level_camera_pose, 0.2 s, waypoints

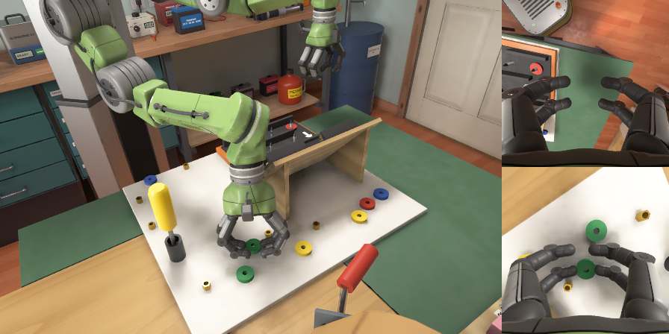R -32 509 425, 0 95 -31, -100 0 -2, 16, tips 18 -20 129, 18 12 128, -18 21 130, -18 -20 130. L 174 381 949, 0 100 0, 75 0 66, 39, tips 18 28 131, 18 -28 131, -18 -28 131, -18 28 131. Base. Camera 529, -4 59 81, 100 7 0
R492627356500595469400500498016t500500500i500500500m500500500r500500500 L543595487500600500575500566039t500500500i500500500m500500500r500500500 B500500500

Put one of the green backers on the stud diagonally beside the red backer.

R492626356500595469400500498016t500499500m500494498r500507497 Lr500501500
